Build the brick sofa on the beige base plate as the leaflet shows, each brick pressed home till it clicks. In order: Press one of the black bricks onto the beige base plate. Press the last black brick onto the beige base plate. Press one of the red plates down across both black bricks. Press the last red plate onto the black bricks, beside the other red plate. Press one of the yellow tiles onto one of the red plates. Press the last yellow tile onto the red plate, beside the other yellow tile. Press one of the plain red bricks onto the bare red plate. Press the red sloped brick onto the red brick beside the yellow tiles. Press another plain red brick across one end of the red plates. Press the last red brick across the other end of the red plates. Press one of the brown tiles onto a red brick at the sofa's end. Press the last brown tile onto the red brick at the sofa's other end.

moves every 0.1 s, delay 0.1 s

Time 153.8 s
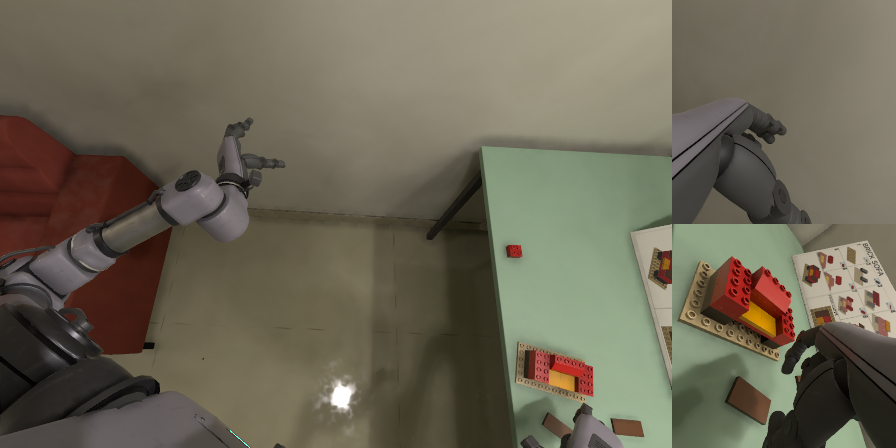C569 R628698205530593479570493571025t515519608i523574609m505543574r489540566l473538560e551639132 L460649353550556566566525429096t515512623i526394624m505394625r484394622l460398603e379626266

hold
R501500500
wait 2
R500502501
R500510502
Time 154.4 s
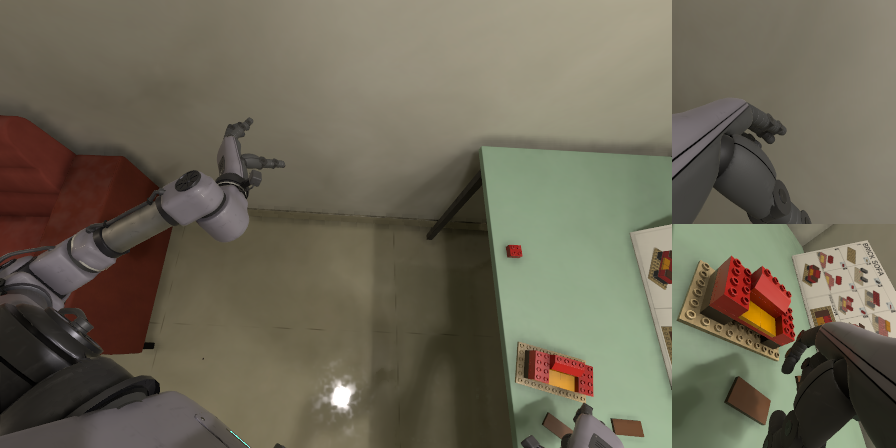C569 R628698205530593479570493571025t515519608i523574609m505543574r489540566l473538560e551639132 L460649353550556566566525429096t515512623i526394624m505394625r484394622l460398603e379626266

R500520503500499500500
R499526502
R499526502
R500520501
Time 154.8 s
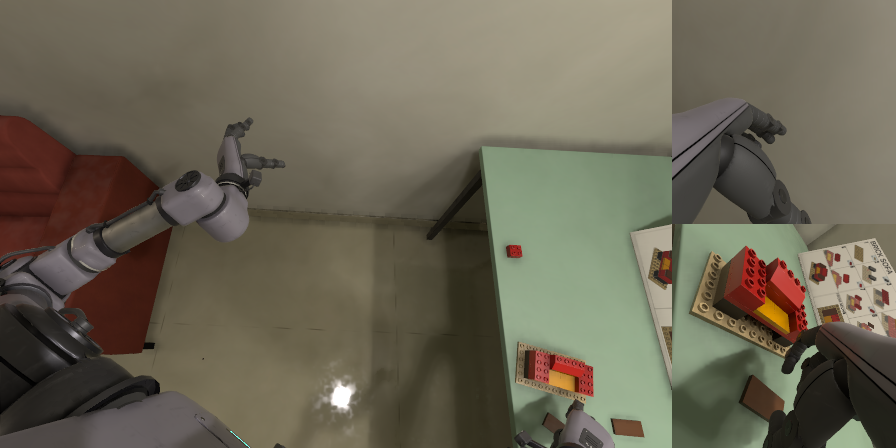C569 R628705206530593479570493571025t515519608i523574609m505543574r489540566l473538560e548643136 L460649353550556566566525429096t515512623i526394624m505394625r484394622l460398603e379626266

R500513500
R500506500
hold
hold
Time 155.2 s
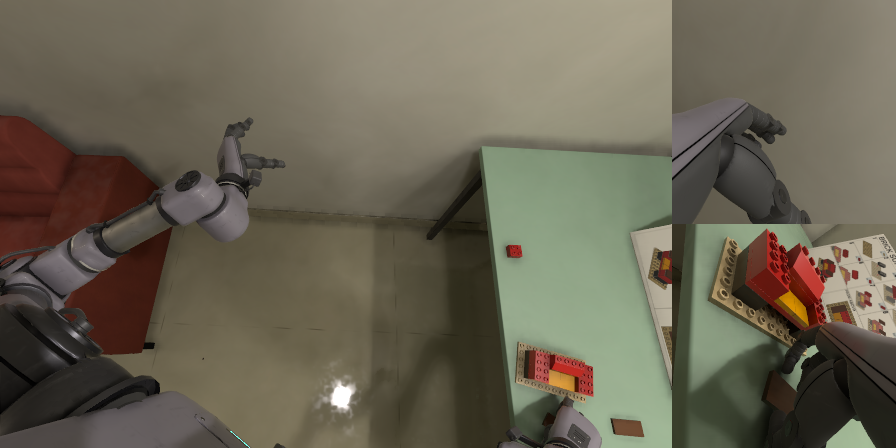C569 R628711206530593479570493571025t515519608i523574609m505543574r489540566l473538560e546645139 L460649353550556566566525429096t515512623i526394624m505394625r484394622l460398603e379626266

Rt501502500i500499500
Rt501505500i500495500
hold
Ri499495500
R500501499t500502501i500496501
Ri500496501
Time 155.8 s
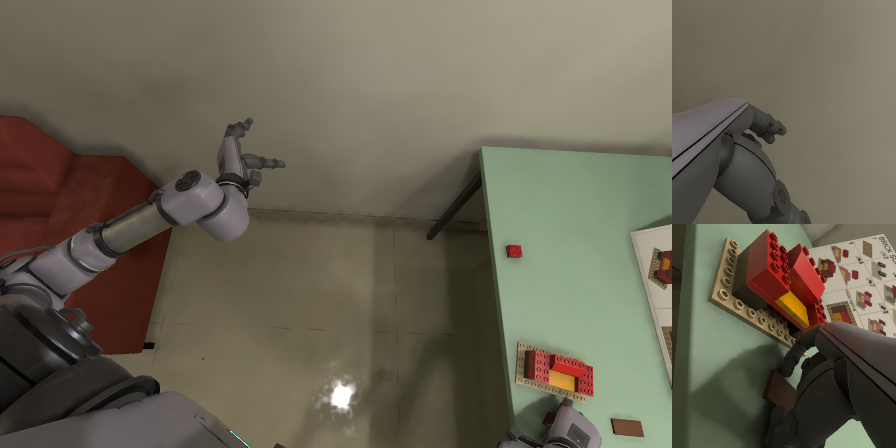C569 R628711207530593479570493571018t516523608i523569609m505543574r489540566l473538560e546645139 L460649353550556566566525429096t515512623i526394624m505394625r484394622l460398603e379626266

Rt500502500i500495500
Rt500499500i500499500
Rt501502499i500497498m500500498r500500498l500500498
R499502499m500500497r500500497
R499501499t501504499i500496499m500500497l500500497
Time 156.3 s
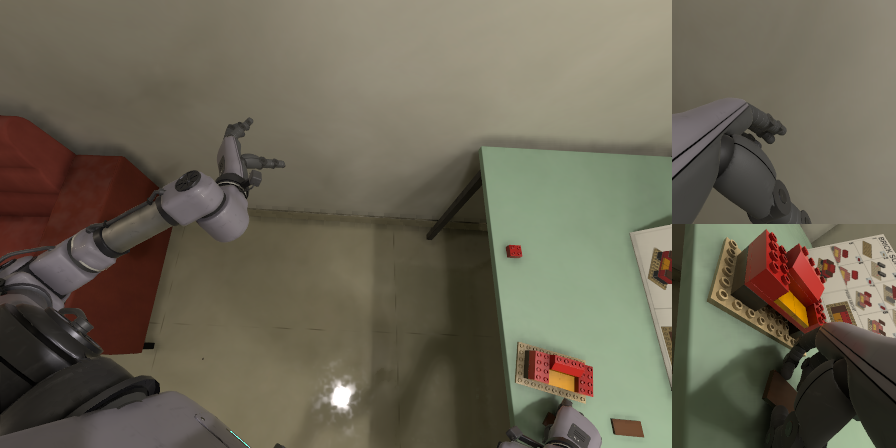C569 R628711207530593480570493571016t515524608i523566609m505543574r489540566l473538559e546645139 L460649353550556566566525429096t515512623i526394624m505394625r484394622l460398603e379626266

R499496499m500500497r500500497
R499490499m500500497r500500497l500500498
R500483500t500502500i500497499m500500497l500500498
R501480500t500501500i500498499m500500497r500501498
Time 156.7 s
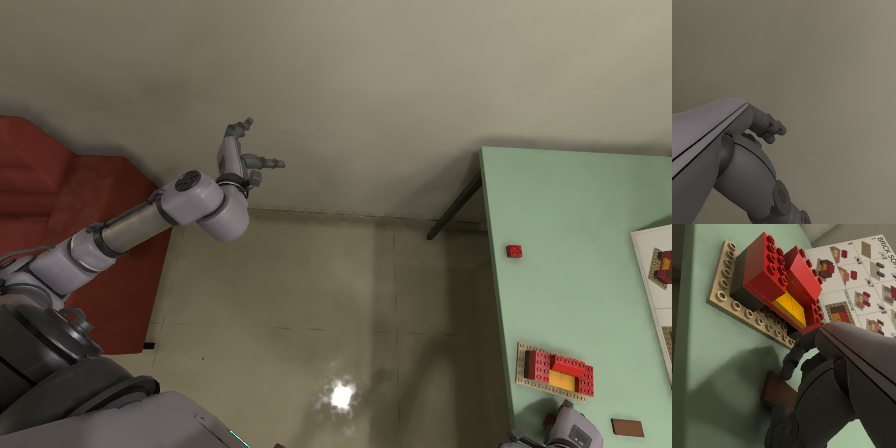C569 R628709206530593479570493571015t516525608i523566610m505544570r489540562l473538556e547644138 L460649353550556566566525429096t515512623i526394624m505394625r484394622l460398603e379626266

R501481500l500501499
R500486500
R500492500t500503499i500497499m500500501
R500497500
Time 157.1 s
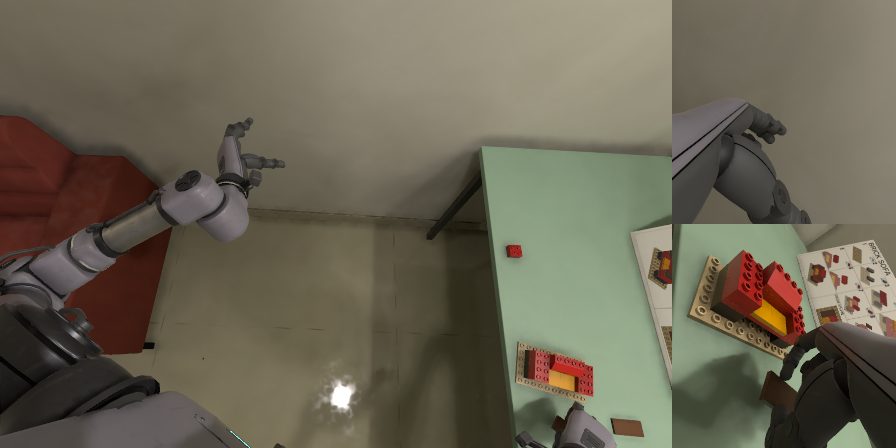C569 R628702206530593479570493571015t516525609i523565609m505544567r488541560l473539555e549642135 L460649353550556566566525429096t515512623i526394624m505394625r484394622l460398603e379626266

hold
hold
R501495503501494500500
R503489505501487500500
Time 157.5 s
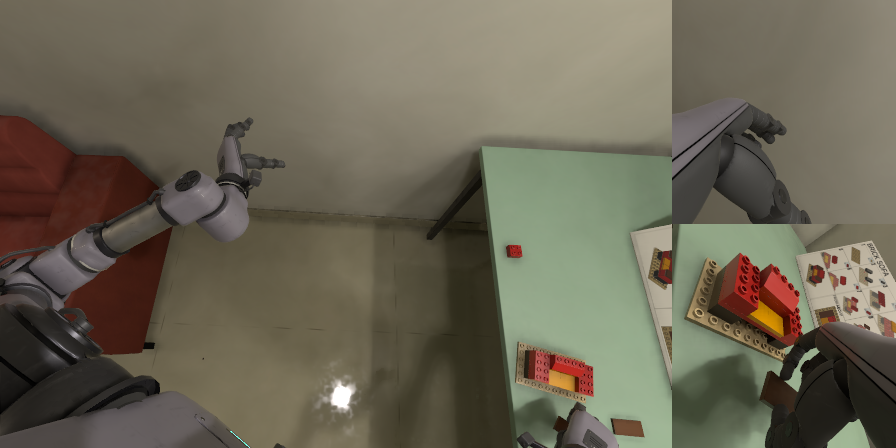C569 R628701206530593479570493571015t515525608i523565610m505544568r488541560l473539555e550641134 L460649353550556566566525429096t515512623i526394624m505394625r484394622l460398603e379626266

R507487507500479500500
R509487510500471501500
R509488513500465501500
R510489513500463501500
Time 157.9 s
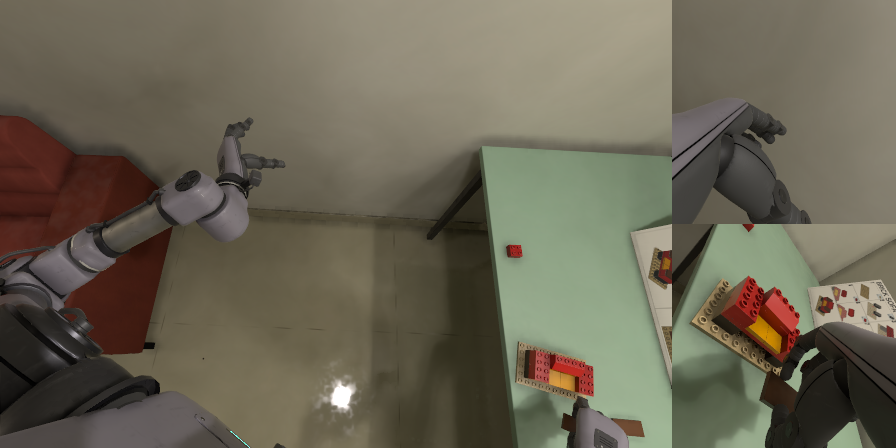C569 R630696210534593489546493588015t515525608i523565610m505544568r488541560l473539555e559633128 L459649353550556566566525429096t515512623i526394624m505394625r484394622l460398603e379626266

R510491513501465502500
R510493512500468502500i500496499m500500499
R510495511500470502500t501504499i500495499r500500499l500500499
R509495511500470502500i500495498m500501498
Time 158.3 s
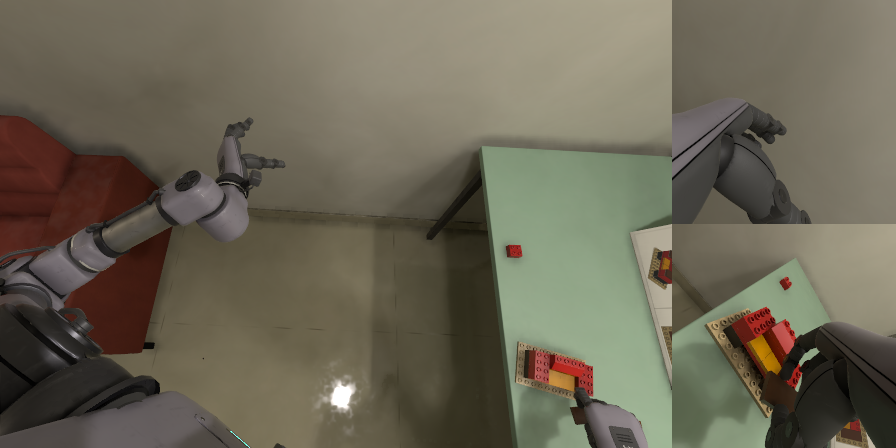C569 R634693216534594507498494600015t515525608i523565610m505544568r488541560l473539555e577620126 L460649353550556566566525429096t515512623i526394624m505394625r484394622l460398603e379626266

R509494511499470501500m500501498r500501498l500501498
R510495513499467501500
R511496515499464502500t500505498m500500499
R512496517500462502500
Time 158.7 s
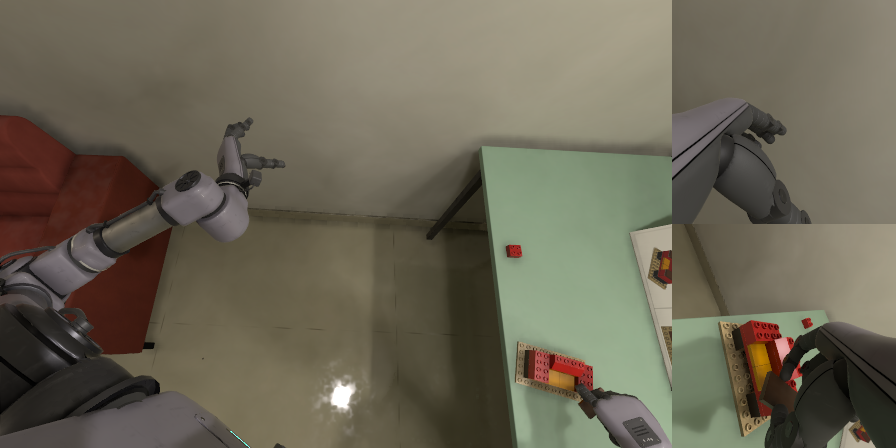C569 R638691221527594519455495589015t516525609i523565610m505545565r488542558l472539553e589617135 L460649353550556566566525429096t515512623i526394624m505394625r484394622l460398603e379626266

R512498517499462502500
R509502514498467501500
R506505512498474501500
R503510507498483501500
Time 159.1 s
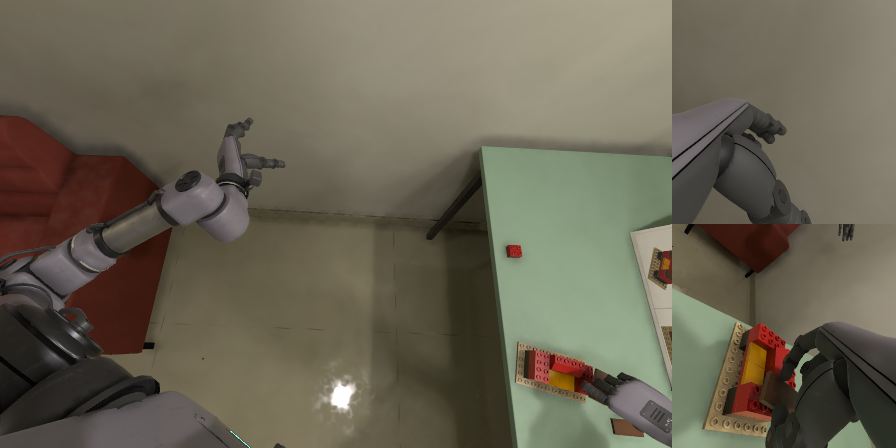C568 R642690228513595530416494554015t515525609i523565610m505544565r488542558l472540552e593627160 L460649353550556566566525429096t515512623i526394624m505394625r484394622l460398603e379626266

R501513504498491501500
R500510500t501504499
R500504500t501503499
Ri500496499m500500501r500499501l500499501
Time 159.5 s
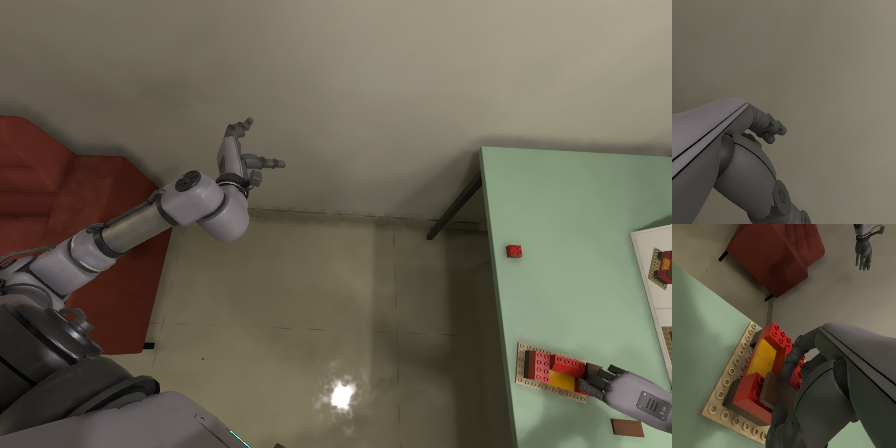C569 R643694230506595530408493539015t515525609i523565610m505544565r488542558l472540552e595628174 L460649353550556566566525429096t515512623i526394624m505394625r484394622l460398603e379626266

Rt500503499m500500502r500499502
R499501500l500499502
R497503500501501499500
R496504500501502497500
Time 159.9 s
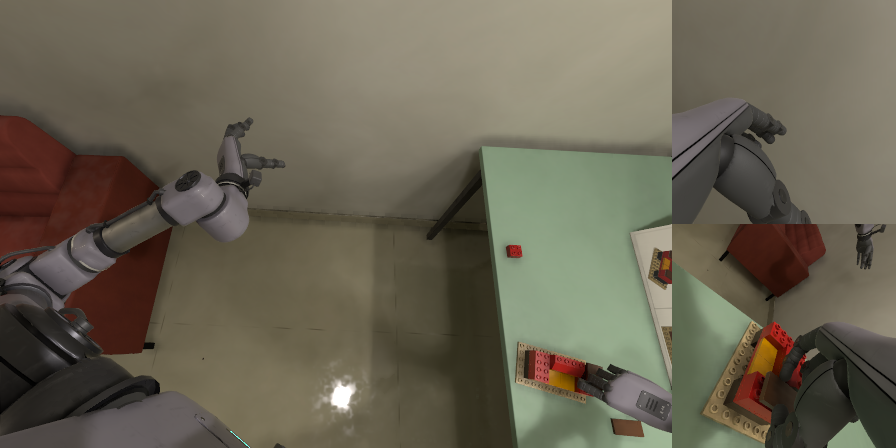C569 R643694230507595530408494540015t515525609i523565610m505544567r488541559l473539554e595628175 L460649353550556566566525429096t515512623i526394624m505394625r484394622l460398603e379626266

R497504499
R499503500
R500503501501500500500
R500503500
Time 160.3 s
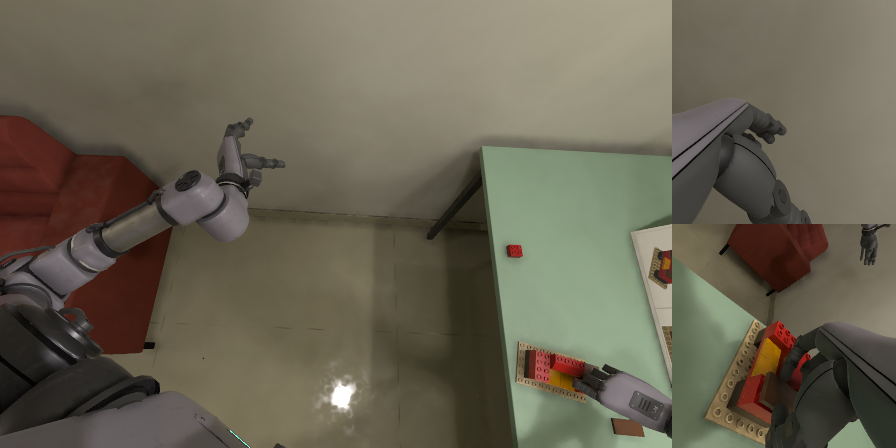C569 R642696230510595530409496541015t515525609i523565610m505544567r488541560l473538555e593629172 L460649353550556566566525429096t515512623i526394624m505394625r484394622l460398603e379626266

R499503499
R499503499
hold
hold
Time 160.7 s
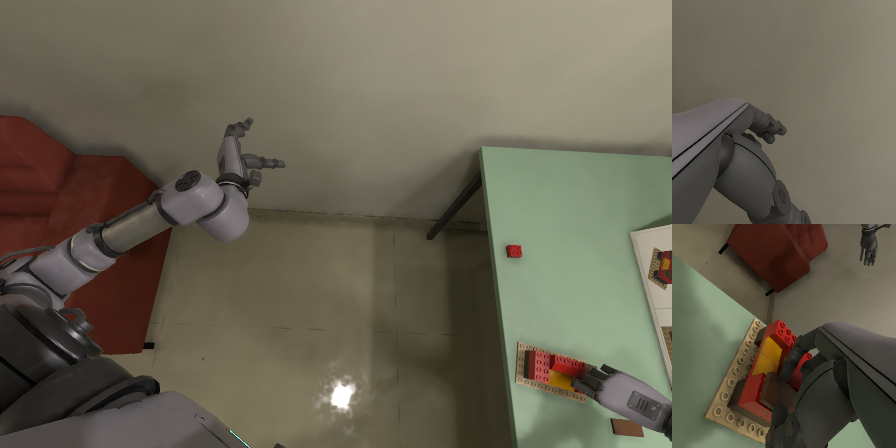C569 R642696230510595531409496541015t515525609i523565610m505544567r488541560l473538555e593629172 L460649353550556566566525429096t515512623i526394624m505394625r484394622l460398603e379626266

R500501499
R500499499t501504498i500496498l500500499
Rt501505498i500495498m500500499r500500499l500501499
Rt501504498i500496498
R500501500t501503499i500497499
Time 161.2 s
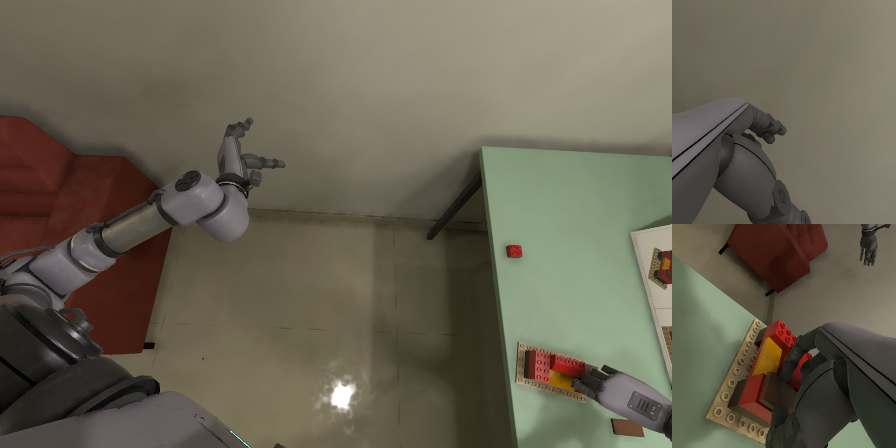C569 R642696230510595531409496541015t515525609i523565610m505544567r488541559l473539554e593629172 L460649353550556566566525429096t515512623i526394624m505394625r484394622l460398603e379626266

R499502500m500500501r500500501
Rl500499501
R499503499
hold
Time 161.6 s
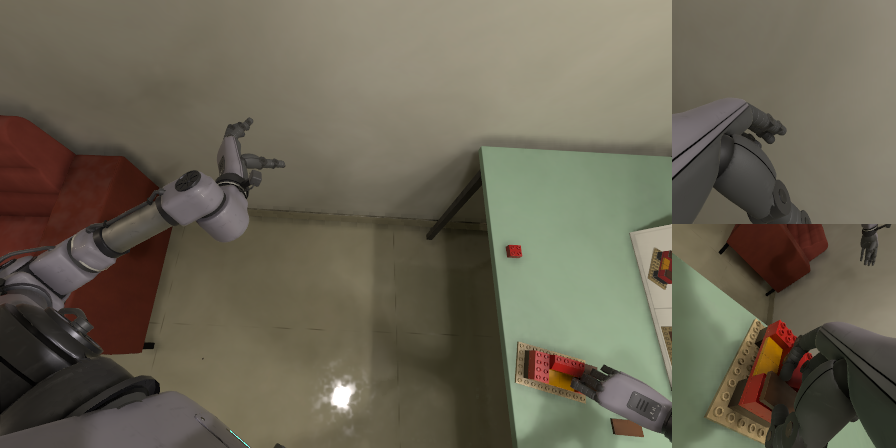C569 R642696230510595531409496541015t515525609i523565610m505544567r488541559l473539554e593629172 L460649353550556566566525429096t515512623i526394624m505394625r484394622l460398603e379626266

Ri500496499
Rt501504499
Ri500495498m500500499r500500499l500501499
Rt501505498m500500498
R499500500500499500500r500501498l500501498
R499499500
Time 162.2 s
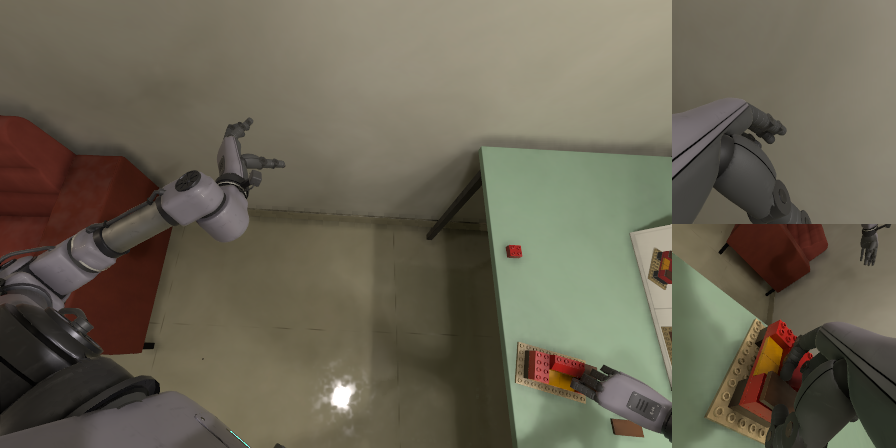C569 R642696230510595531409496541015t515525609i523565609m505544566r488541559l472539554e593629172 L460649353550556566566525429096t515512623i526394624m505394625r484394622l460398603e379626266

R500499500500498500500t501504499i500496499
R500499500t501503499i500497499r500500501l500500501
R500500500m500500501r500499502l500499501
R500502500m500499502l500499502
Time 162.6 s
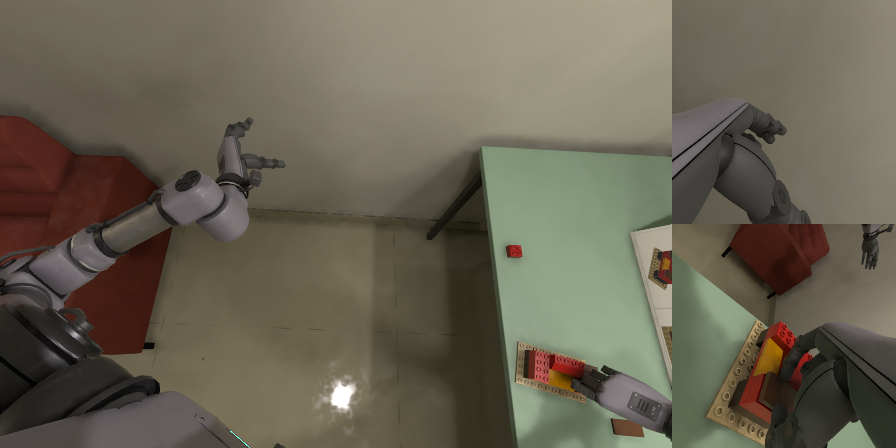C569 R642696230509595531408496539015t515525609i523565610m505544565r488542558l472540553e593629172 L460649353550556566566525429096t515512623i526394624m505394625r484394622l460398603e379626266

hold
R499502500
hold
hold
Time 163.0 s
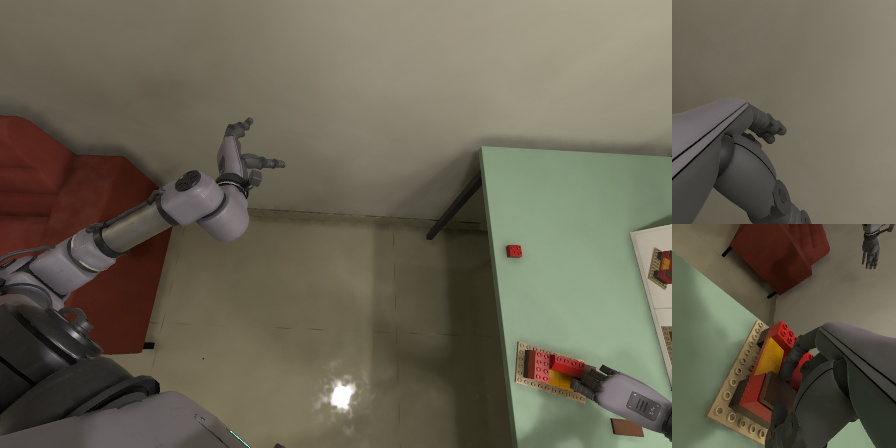C569 R642697230509595531408496539015t515525609i523565610m505543567r488541560l473539554e593629172 L460649353550556566566525429096t515512623i526394624m505394625r484394622l460398603e379626266

hold
R500501500t500502500i500498500
Rt501500500i500499500
R500500501t500499500i500501500
hold
R502494501t500498500i500502500
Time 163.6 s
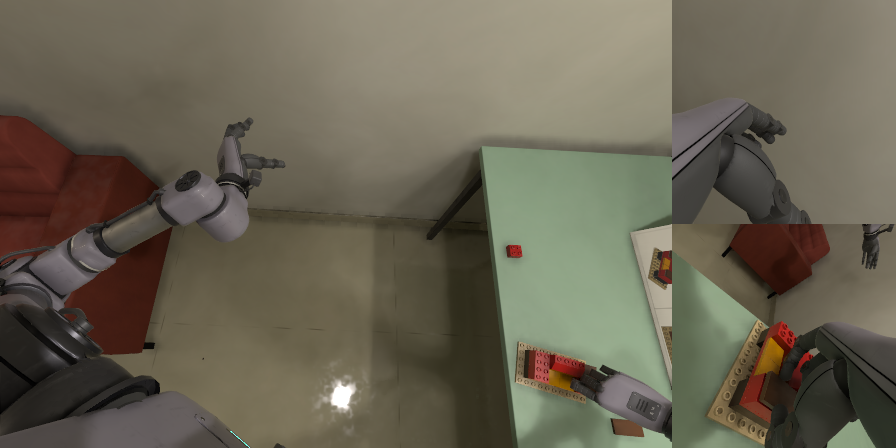C569 R642696230509595531408496539015t516525609i523565610m505543567r488541560l473539554e593629173 L460649353550556566566525429096t515512623i526394624m505394625r484394622l460398603e379626266

R505489501t500497500i501505500m500500502r500499502l500500502
R513491501t500494501i501508500m500500505r500499504l500499503
R520498502t500496500m500500505r500499505l500499504
R519503503i500503500m500500504
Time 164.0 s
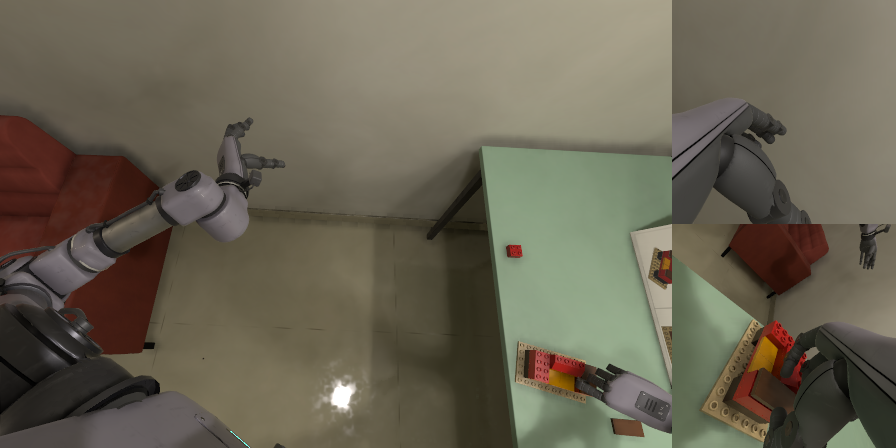C569 R644694230509595531408496539021t515521609i523571610m505543569r489541562l473538556e595628174 L460649353550556566566525429096t515512623i526394624m505394625r484394622l460398603e379626266

R512504503r500500502l500500502
Rm500500502r500500501
R501502500r500500501
hold
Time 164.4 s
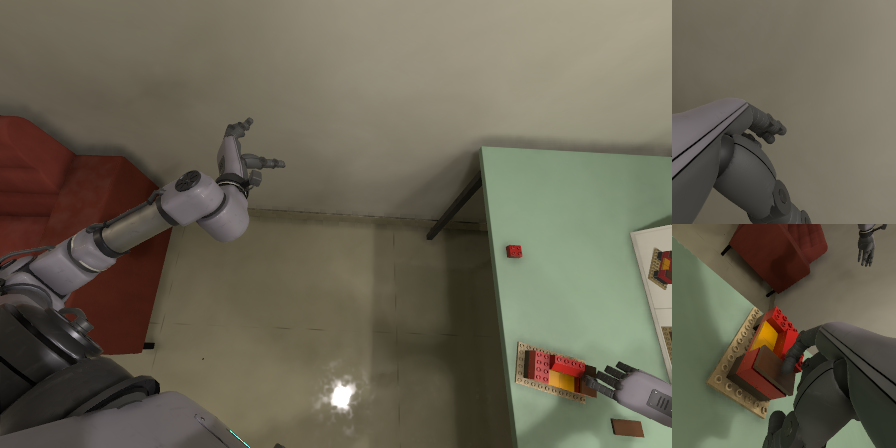C569 R650695231509595532408495539025t515519609i523574610m505543573r489540565l473538559e599623184 L460649353550556566566525429096t515512623i526394624m505394625r484394622l460398603e379626266

hold
R500501500
R498508498
R496515498
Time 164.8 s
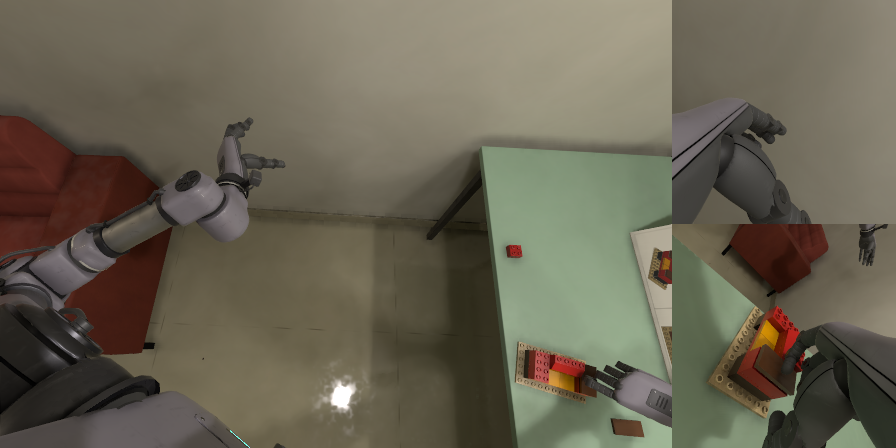C569 R650695231509595531408496539025t515519609i523574610m505543574r489540566l473538559e599623185 L460649353550556566566525429096t515512623i526394624m505394625r484394622l460398603e379626266

R495515497
R495514496i500502503
R495513496
R495514495i500504506
